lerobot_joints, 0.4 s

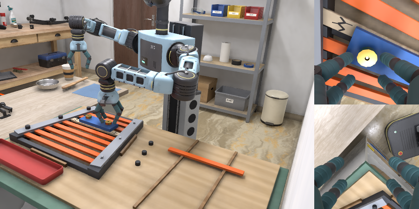R joints 112 64 -93 118 -74 100 75, 400 -241 198, 0 0 -100, -94 34 0, 60, tips 19 -38 131, 19 38 131, -19 37 131, -19 -38 131. L joints 76 53 -75 109 -92 95 15, 439 190 77, -6 -7 -100, 76 -65 0, 35, tips 19 25 131, 19 -26 131, -19 -25 131, -19 25 131. Torso joints 658. Base. Camera 903 1178 587, -54 -75 -38, -82 57 4
{"right_j1.pos": 111.7, "right_j2.pos": 64.2, "right_j3.pos": -92.8, "right_j4.pos": 118.4, "right_j5.pos": -73.8, "right_j6.pos": 99.9, "right_j7.pos": 75.2, "right_grip.pos": 54, "right_thumb_x.pos": 18.8, "right_thumb_y.pos": -38.2, "right_thumb_z.pos": 131.5, "right_index_x.pos": 18.6, "right_index_y.pos": 37.8, "right_index_z.pos": 130.9, "right_middle_x.pos": -18.6, "right_middle_y.pos": 37.4, "right_middle_z.pos": 131.4, "right_ring_x.pos": -18.6, "right_ring_y.pos": -37.7, "right_ring_z.pos": 131.3, "left_j1.pos": 76.0, "left_j2.pos": 52.7, "left_j3.pos": -75.1, "left_j4.pos": 109.3, "left_j5.pos": -91.6, "left_j6.pos": 94.9, "left_j7.pos": 15.2, "left_grip.pos": 31, "left_thumb_x.pos": 18.8, "left_thumb_y.pos": 25.4, "left_thumb_z.pos": 130.6, "left_index_x.pos": 18.6, "left_index_y.pos": -25.6, "left_index_z.pos": 131.0, "left_middle_x.pos": -18.6, "left_middle_y.pos": -24.8, "left_middle_z.pos": 131.0, "left_ring_x.pos": -18.6, "left_ring_y.pos": 24.7, "left_ring_z.pos": 131.0, "t1.pos": 657.6, "forward.pos": 0.0, "left.pos": 0.0, "turn_left.pos": 0.0}

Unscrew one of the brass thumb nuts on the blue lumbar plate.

{"right_j1.pos": 111.7, "right_j2.pos": 64.2, "right_j3.pos": -92.8, "right_j4.pos": 118.4, "right_j5.pos": -73.8, "right_j6.pos": 99.9, "right_j7.pos": 75.3, "right_grip.pos": 54, "right_thumb_x.pos": 18.8, "right_thumb_y.pos": -38.4, "right_thumb_z.pos": 131.5, "right_index_x.pos": 18.6, "right_index_y.pos": 37.6, "right_index_z.pos": 131.6, "right_middle_x.pos": -18.6, "right_middle_y.pos": 37.8, "right_middle_z.pos": 131.4, "right_ring_x.pos": -18.6, "right_ring_y.pos": -38.0, "right_ring_z.pos": 131.3, "left_j1.pos": 76.9, "left_j2.pos": 52.4, "left_j3.pos": -76.2, "left_j4.pos": 109.0, "left_j5.pos": -92.6, "left_j6.pos": 99.6, "left_j7.pos": -45.0, "left_grip.pos": 31, "left_thumb_x.pos": 18.8, "left_thumb_y.pos": 25.6, "left_thumb_z.pos": 130.4, "left_index_x.pos": 18.6, "left_index_y.pos": -25.5, "left_index_z.pos": 131.2, "left_middle_x.pos": -18.6, "left_middle_y.pos": -24.7, "left_middle_z.pos": 131.1, "left_ring_x.pos": -18.6, "left_ring_y.pos": 25.1, "left_ring_z.pos": 131.1, "t1.pos": 657.6, "forward.pos": 0.0, "left.pos": 0.0, "turn_left.pos": 0.0}
